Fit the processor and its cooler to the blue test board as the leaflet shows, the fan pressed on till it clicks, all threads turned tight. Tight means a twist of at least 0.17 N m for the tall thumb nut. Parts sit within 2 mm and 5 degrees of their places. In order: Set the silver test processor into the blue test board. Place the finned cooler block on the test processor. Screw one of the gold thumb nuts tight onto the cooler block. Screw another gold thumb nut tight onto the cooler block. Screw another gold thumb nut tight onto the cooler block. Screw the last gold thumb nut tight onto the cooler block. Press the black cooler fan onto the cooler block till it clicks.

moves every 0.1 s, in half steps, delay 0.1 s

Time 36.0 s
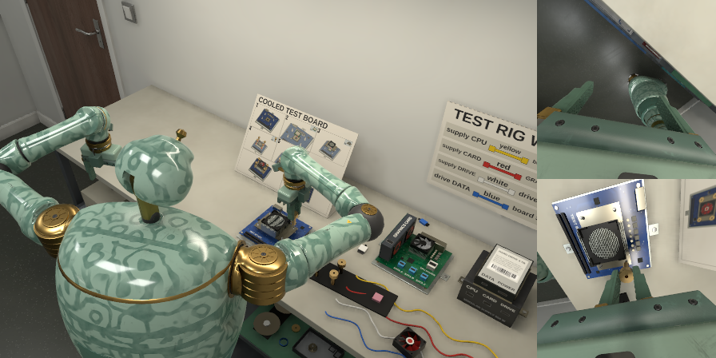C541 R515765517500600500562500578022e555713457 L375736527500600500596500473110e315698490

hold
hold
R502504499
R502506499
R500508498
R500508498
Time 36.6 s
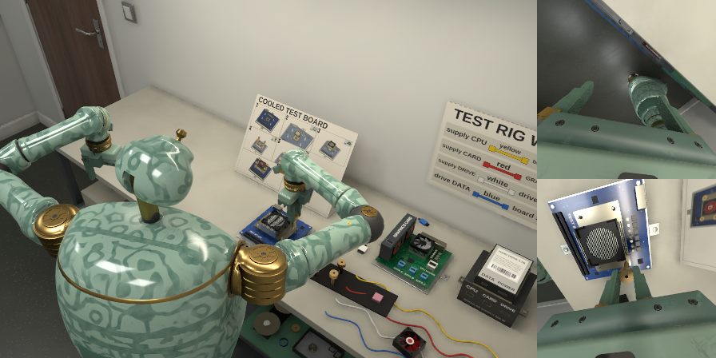C541 R515766517500600500562500578022e555714457 L375736527500600500596500473110e315698490

R500510498
R500510500
R500506500
hold
hold
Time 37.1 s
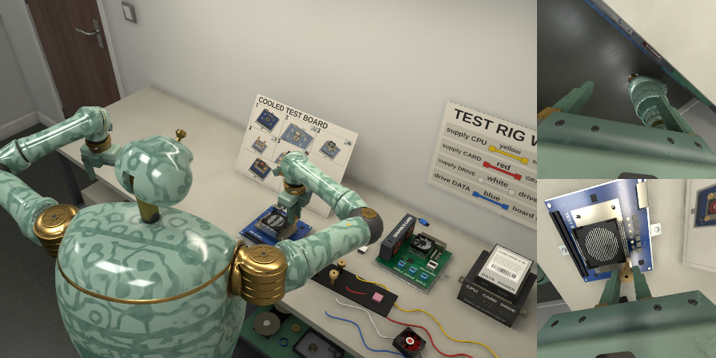C541 R515768517500600500562500578022e555715457 L375736527500600500596500473110e315698490

R502502500500546500500
R502502500500594500500
R502502500500612498500
R502502500500614498500
R502502500500612498500
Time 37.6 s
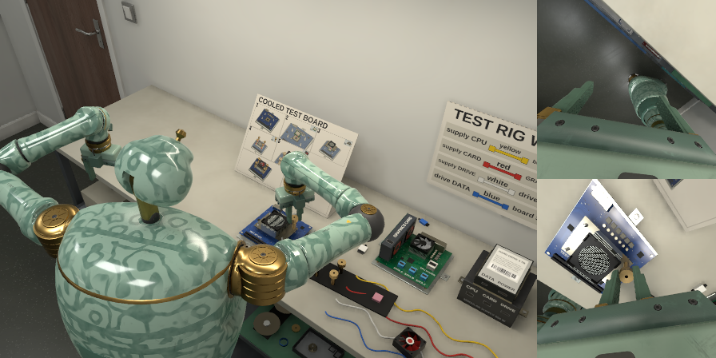C541 R515768517500600500599500514022e556711457 L375736527500600500596500473110e315698490

R502502500500612498500e501474502
R502502500500614498500
R502502500500614498500
R502502500500614498500
R502502500500614498500
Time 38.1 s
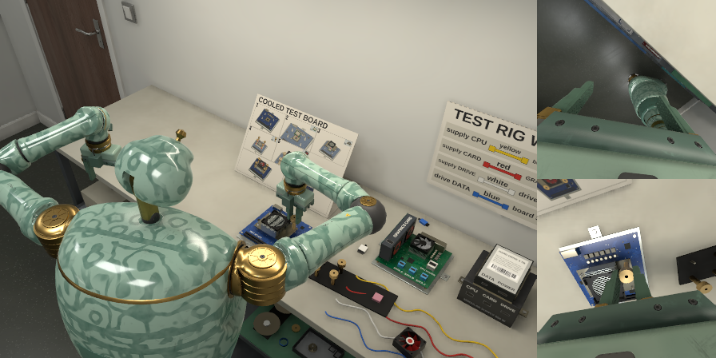C541 R515768517500600500561501421022e556705458 L375736527500600500596500473110e315698490

R502502500500614498500
R502502500500614498500
R502502500500612498500e497472503
R502500500500614498500
R502500500500614500500
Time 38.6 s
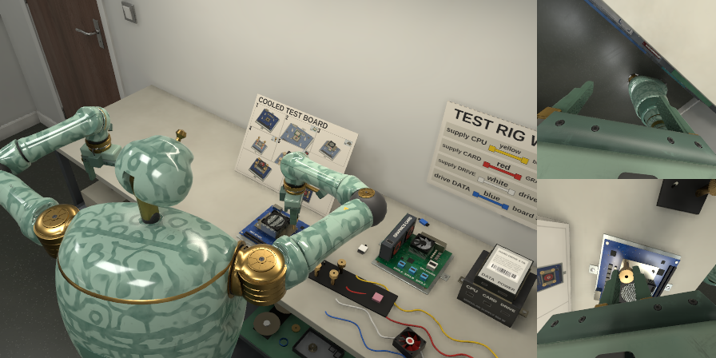C541 R515768517500600501461501408022e555699458 L375736527500600500596500473110e315698490

R502500500500614500500
R502500500500612498500
R502500500500612498500
R502500500500614500500
R502500500500614500500e490470506
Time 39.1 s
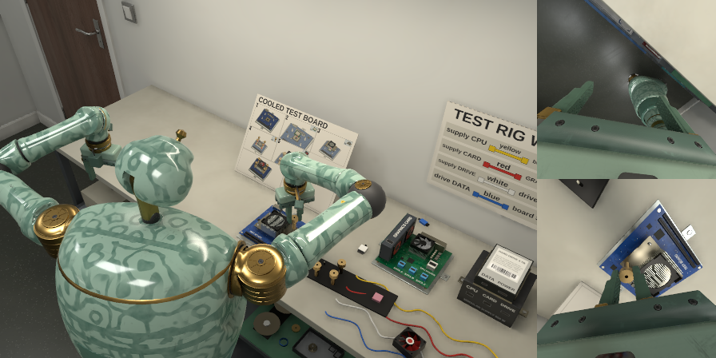C541 R515768517500600501401500489022e554693459 L375736527500600500596500473110e315698490

R502500500500614500500
R502500500500614500500
R502500500500614500500
R502500500500614498500
R502500500500614498500e490484506
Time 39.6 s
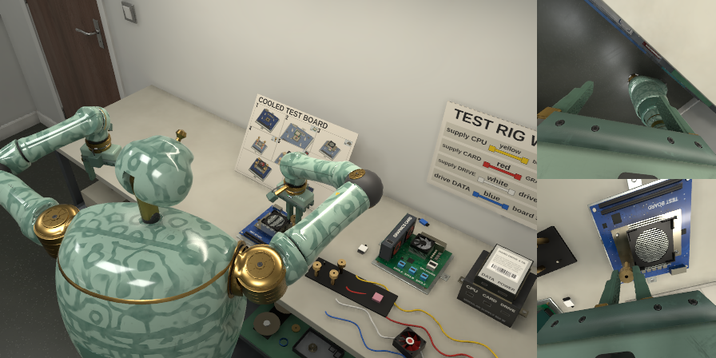C541 R515769517500600500441500581022e551686461 L375736527500600500596500473110e315698490

R502500500500606500500
R502500500500566500500
hold
hold
hold
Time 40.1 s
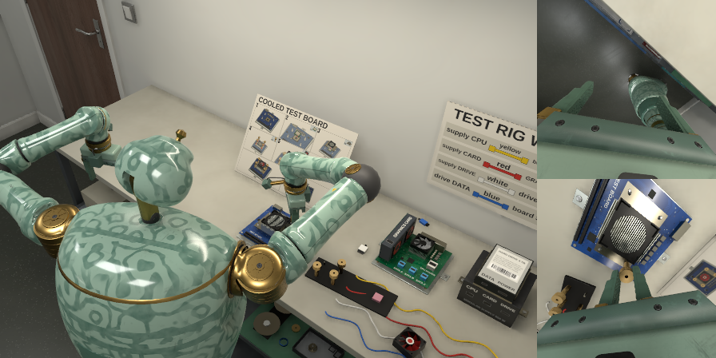C541 R515769517500600500488500599022e550684461 L375736527500600500596500473110e315698490

R502500500500500500510
hold
hold
hold
R498498500500474498500
R500498500500430500500
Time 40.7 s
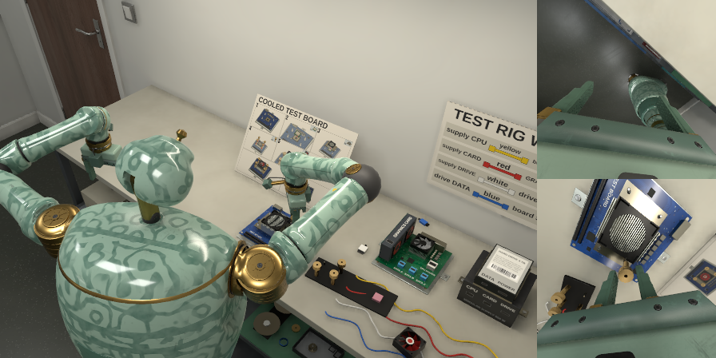C541 R515769517500600500486500599032e550684461 L375736527500600500596500473110e315698490

R500500500500398500500
R500500498500390500500
R500500498500388500500
R500500498500388500500
R500500500500388500500
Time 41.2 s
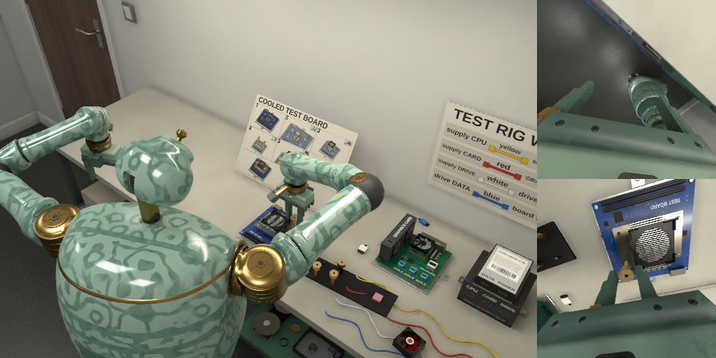C541 R515769517500600501411500546032e554692460 L375736527500600500596500473110e315698490

R500500500500388500500
R500500498498388500500
R499500498498388500500
R498500500500388500500
R500498500500388500500
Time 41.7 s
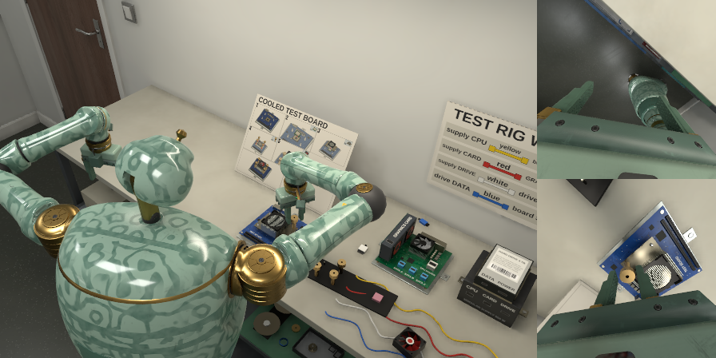C541 R515769517500600500416500445032e555699459 L375736527500600500596500473110e315698490

R500498498500388500500e503516497
R500500498500388500500
R500500500500388500500
R500500500500388500500
R500500498500388500500
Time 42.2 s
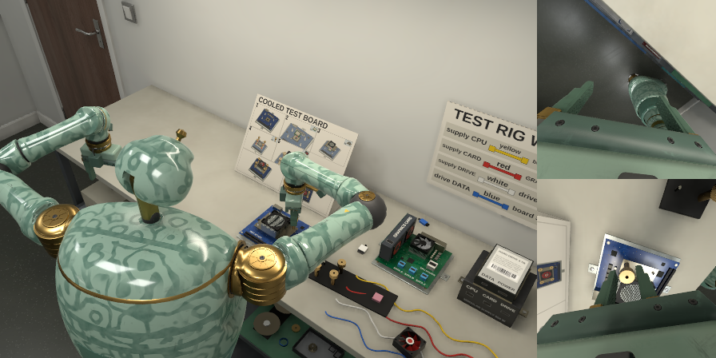C541 R515769517500600500507500400032e556705458 L375736527500600500596500473110e315698490

R499500498500388500500
R498500500500388500500
R500500500500388500500
R500500498500388500500
R500498498500388500500e500514498
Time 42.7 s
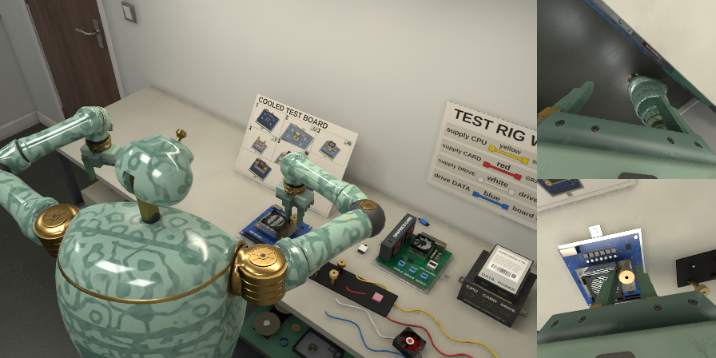C541 R515769517500600500590500457032e556711457 L375736527500600500596500473110e315698490

R500498500500388500500
R500500500500388500500
R500500500500388502500
R500500498500388502500
R499500498500414500486
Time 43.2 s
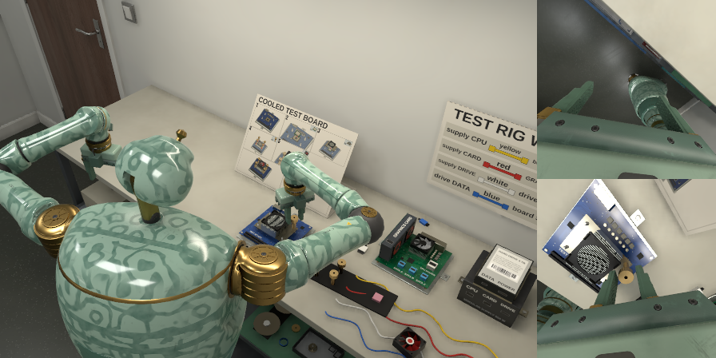C541 R515769517500600500582500557032e555716457 L375736527500600500596500473110e315698490

R498498500500458500500
hold
R500498500500500500493
R500498500500526498500
R500498500500570498504
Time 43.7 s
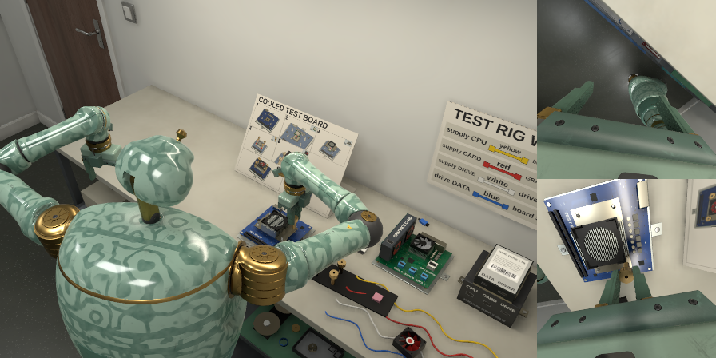C541 R515769517500600500563500577022e555717457 L375736527500600500596500473110e315698490

R500498500500602500500
R502498500500612498500
R502498500500612498500
R502498500500612498500
R502498500500612498500
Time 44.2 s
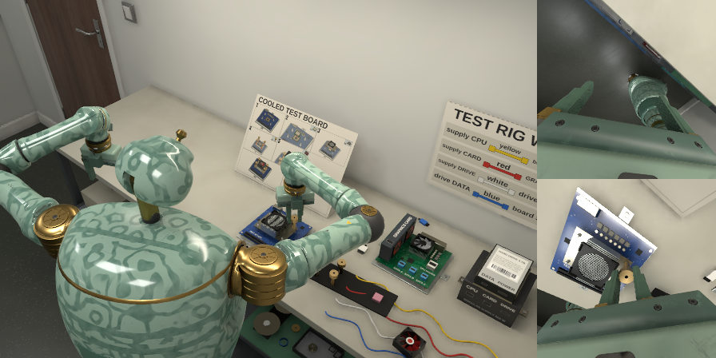C541 R515769517500600500600500493022e556712457 L375736527500600500596500473110e315698490

R502498500500612498500
R502498500500612498500e499470504
R502498500500612498500
R502498500500612498500
R502496500500612498500
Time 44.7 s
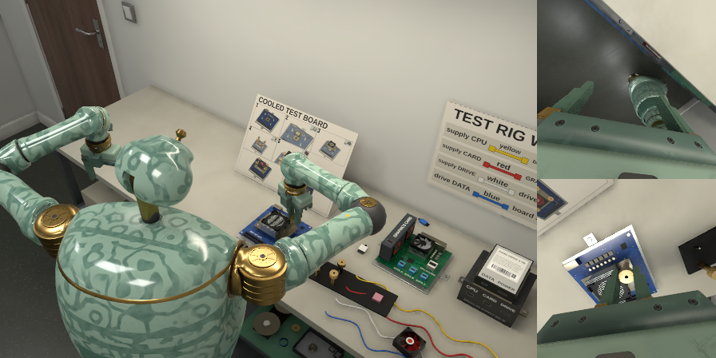C541 R515769517499600501543501410022e556705458 L375736527500600500596500473110e315698490

R502496500500612498500
R502496500500612498500
R502496500500612498500
R502496500500612500500
R502496500500612500500
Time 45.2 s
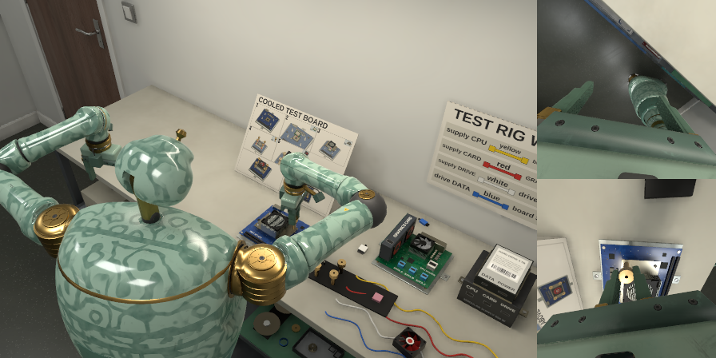C541 R515769517500600501442500418022e555700458 L375736527500600500596500473110e315698490

R502496500500614500500e495470505
R502496500500612500500
R502496500500612500500
R502496500500612500500
R502496500500612500500
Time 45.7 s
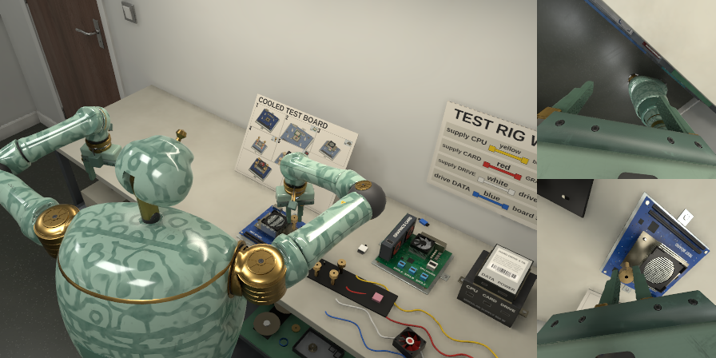C541 R515769517500600501401500510022e554693459 L375736527500600500596500473110e315698490

R502496500500612500500
R502496500500612500500
R502496500500614500500e485468509
R502496500500614500500
R502496500500586498500
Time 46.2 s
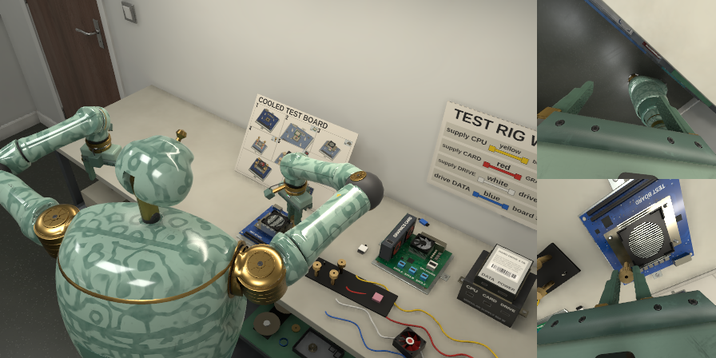C541 R515769517500600501460499592022e551686461 L375736527500600500596500473110e315698490

R502496500500542498500
hold
hold
R502496500500498500510
hold
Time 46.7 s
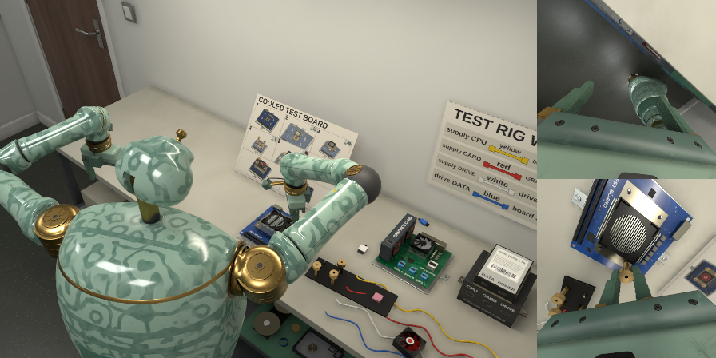C541 R515769517500600500489500599022e551685461 L375736527500600500596500473110e315698490

R500496500
hold
R498500500500492500500
R500500500500454500500
R500500498500412500500
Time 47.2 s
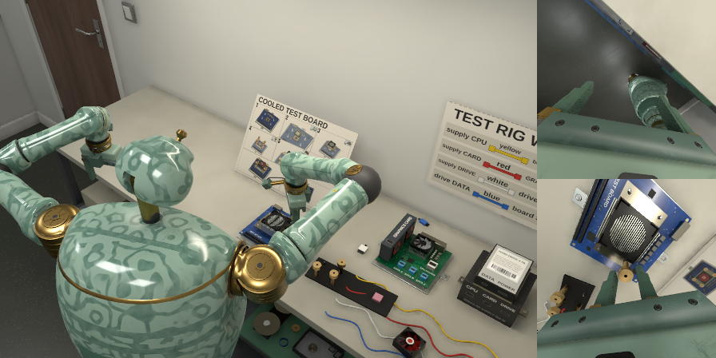C541 R515769517500600501481499598032e551686461 L375736527500600500596500473110e315698490

R500500498500392500500
R500498498500388500500
R500498498500388500500
R500500498500388500500
R500500500500388500500
